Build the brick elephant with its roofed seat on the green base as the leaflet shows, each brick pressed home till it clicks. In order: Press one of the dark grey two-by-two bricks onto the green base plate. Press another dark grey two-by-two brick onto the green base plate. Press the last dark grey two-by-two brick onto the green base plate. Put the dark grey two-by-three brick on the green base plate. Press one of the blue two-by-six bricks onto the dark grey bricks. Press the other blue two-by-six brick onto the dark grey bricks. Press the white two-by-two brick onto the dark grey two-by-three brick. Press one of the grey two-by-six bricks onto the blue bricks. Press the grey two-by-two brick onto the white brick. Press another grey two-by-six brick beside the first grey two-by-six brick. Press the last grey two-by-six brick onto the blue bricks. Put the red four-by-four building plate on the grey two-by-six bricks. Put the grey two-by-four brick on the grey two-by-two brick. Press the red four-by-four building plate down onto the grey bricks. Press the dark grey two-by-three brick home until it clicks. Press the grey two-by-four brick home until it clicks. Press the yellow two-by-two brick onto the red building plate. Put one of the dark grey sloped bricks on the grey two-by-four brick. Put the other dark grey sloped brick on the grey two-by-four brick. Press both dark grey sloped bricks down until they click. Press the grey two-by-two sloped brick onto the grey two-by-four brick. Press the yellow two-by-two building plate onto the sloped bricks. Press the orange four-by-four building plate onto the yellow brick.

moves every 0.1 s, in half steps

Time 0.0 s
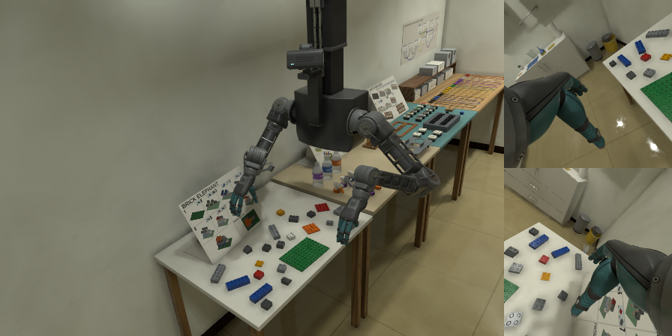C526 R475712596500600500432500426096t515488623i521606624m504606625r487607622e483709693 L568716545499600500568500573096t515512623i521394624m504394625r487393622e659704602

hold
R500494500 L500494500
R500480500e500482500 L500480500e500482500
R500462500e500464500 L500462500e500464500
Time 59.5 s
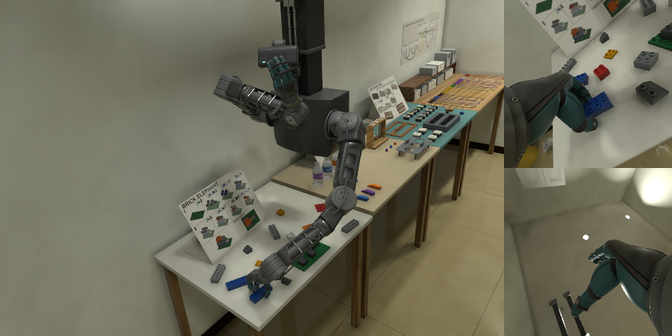C526 R512561569463409519511475404096t515488623i521606624m504606625r487607622e466596644 L481766529500600500569500427037t515480624i523428625m506428625r490460566e564691558

L500500500i500504500m500504500
Lt500497500i500504500m500504500
Li500504500m500504500
Lt500497500i500504500m500504500
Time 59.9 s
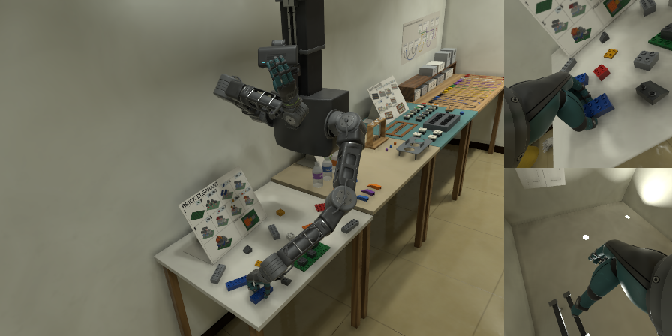C526 R512561569463409519511475404096t515488623i521606624m504606625r487607622e466596644 L481766529500600500569500427030t515478624i524433625m506432625r490460566e564691558

L500496500t500501500i501500500m500501500
L503482503500494500500t500494499i500502499m500502499e526496488
L509468510500486500500t501486497i499505498m500504498r500500497
L525468522500470500500t502481496i498508498m500507498
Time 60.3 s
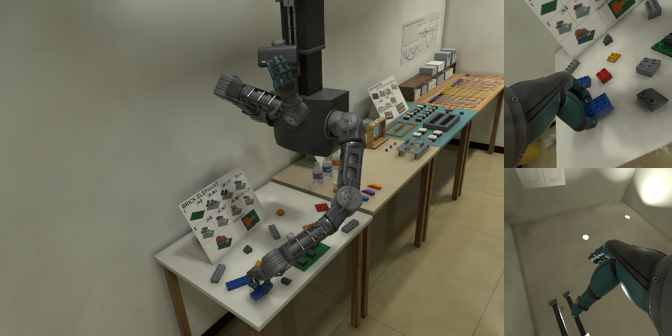C526 R512561569463409519511475404096t515488623i521606624m504606625r487607622e466596644 L482761531500600500573500432028t515476624i524434625m506433625r490460564e569691556

L538476537500456500500i499508498m500507497r500500497
L549484552500444500500i499510498m500509497r500500497
L553484559500438500500t501484496
L554484563501436502500r500500497
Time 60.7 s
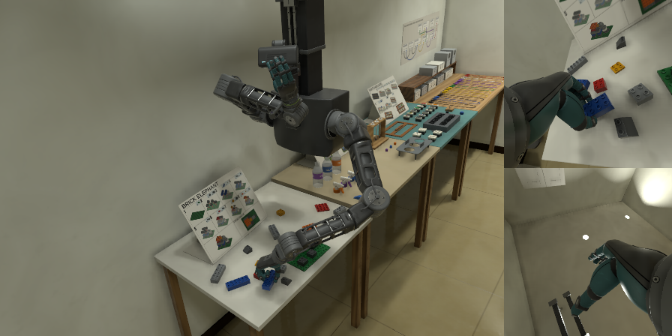C526 R512561569463409519511475404096t515488623i521606624m504606625r487607622e466596644 L492758541501600499594499466027t515475624i524434625m506433625r490460561e594693555

L557484564501434502500r500499497
L557486566501434502500
L556486569502434501500
L556486567502434499500r500499498
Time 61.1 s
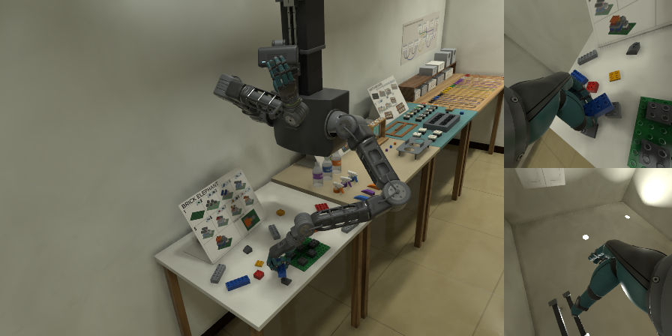C526 R512561569463409519511475404096t515488623i521606624m504606625r487607622e466596644 L503756554500600500599500511027t515475624i524434625m506434625r490459558e615692560

L555486565500432500500
L554488563500434500500
L556492561500436500500r500499499
L552496553500440500500
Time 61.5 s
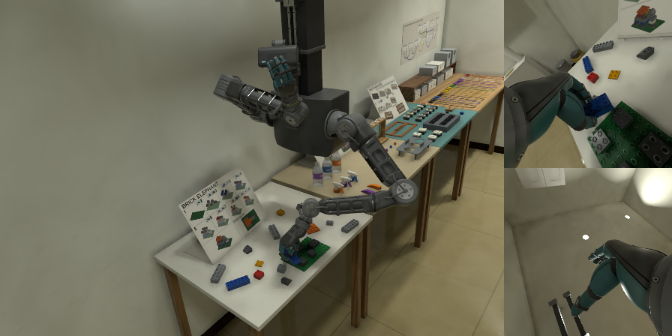C526 R512561569463409519511475404096t515488623i521606624m504606625r487607622e466596644 L515753567500600500585500553027t515475624i524434625m506434625r490458556e626696570

L544502547498446499500
L531514534499460498500
L519526521499474498500
L509522508
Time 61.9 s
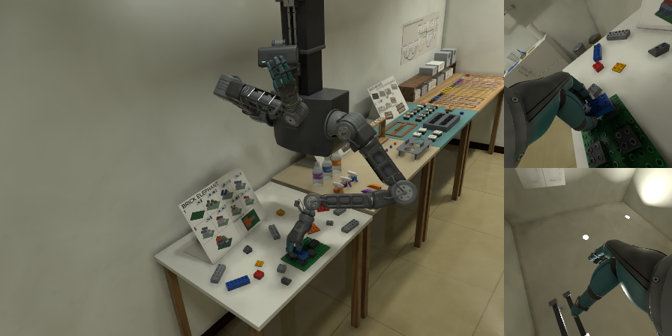C526 R512561569463409519511475404096t515488623i521606624m504606625r487607622e466596644 L520756573500600500569500573027t515475624i524434625m506434625r490457556e629701580

hold
hold
hold
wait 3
L498506499505498503500
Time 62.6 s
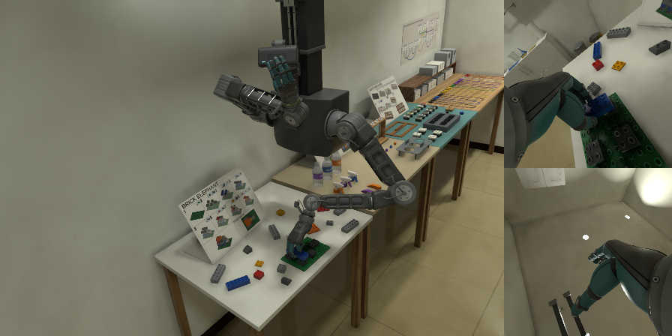C526 R512561569463409519511475404096t515488623i521606624m504606625r487607622e466596644 L520757573500600500568500573027t515475624i524434625m506434625r490457556e629702581

L496512501508498506500
L499512502506498505500
L501508504
L497504503
